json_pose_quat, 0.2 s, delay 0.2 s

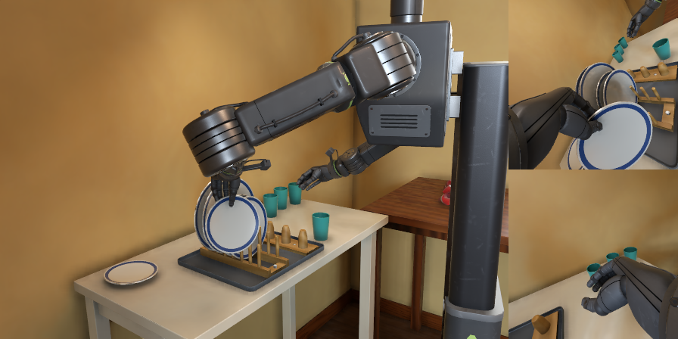R 421 -449 961, 67 46 -57, 57 -82 0, 18, tips 12 24 104, 18 55 105, 4 55 105, -11 55 102, -23 57 92. L 463 23 1034, 11 -11 -99, -59 80 -15, 0, tips 13 -34 104, 18 -45 106, 5 -43 104, -10 -40 102, -22 -40 91. Base. Camera -49 1054 1386, 38 -89 -23, -92 -39 -3
{"right": {"position": [0.421, -0.449, 0.961], "rotation": [0.137, -0.847, -0.263, -0.441], "gripper": 0.018, "thumb": [0.012, 0.024, 0.104], "index": [0.018, 0.055, 0.105], "middle": [0.004, 0.055, 0.105], "ring": [-0.011, 0.055, 0.102], "little": [-0.023, 0.057, 0.092]}, "left": {"position": [0.463, 0.023, 1.034], "rotation": [0.033, -0.313, 0.947, -0.069], "gripper": 0.000, "thumb": [0.013, -0.034, 0.104], "index": [0.018, -0.045, 0.106], "middle": [0.005, -0.043, 0.104], "ring": [-0.010, -0.040, 0.102], "little": [-0.022, -0.040, 0.091]}, "base": [0.000, 0.000, 0.000]}

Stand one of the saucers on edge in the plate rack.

{"right": {"rotation": [0.137, -0.847, -0.263, -0.440], "middle": [0.003, 0.054, 0.105]}, "left": {"position": [0.439, -0.091, 1.059], "rotation": [0.114, -0.476, 0.851, -0.191], "thumb": [0.014, -0.071, 0.079], "index": [0.015, -0.018, 0.090], "middle": [0.004, -0.035, 0.100], "ring": [-0.010, -0.037, 0.100]}}
